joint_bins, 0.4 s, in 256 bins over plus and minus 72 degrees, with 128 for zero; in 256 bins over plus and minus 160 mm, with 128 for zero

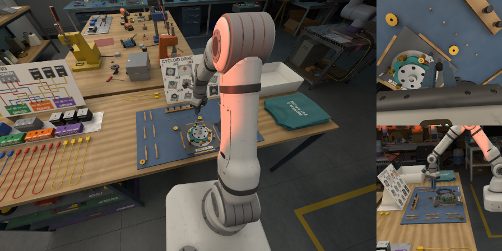R joints -3 27 111 1 42 -51, 555 23 120, 1 1 -100, 80 -59 0, 12. Torso joints 544. Base. Head -6 52. Camera -1 142 708, 61 -7 -79, -11 -99 0

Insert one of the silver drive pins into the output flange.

134 116 154 128 115 101 0 128 128 128 128 128 128
